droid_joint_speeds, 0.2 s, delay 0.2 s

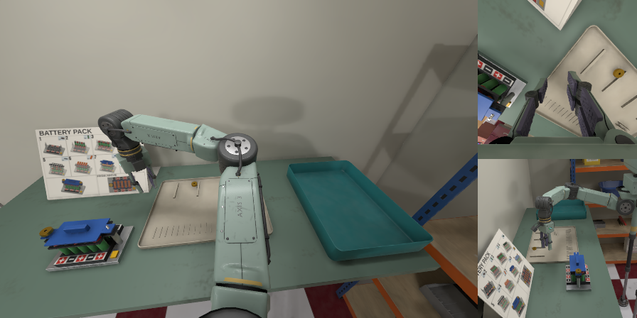R joints 14 105 -86 83 -76 95 33, 723 280 123, 0 0 -100, 60 -80 0, 36. Torso joints 614. Base. Camera 243 -11 560, 81 -10 -58, -12 -99 0

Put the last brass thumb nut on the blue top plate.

[0.27, -0.14, 0.03, -0.19, -0.15, 0.06, -2.00, 0.70, 0.000, 0.000, 0.000, 0.00]
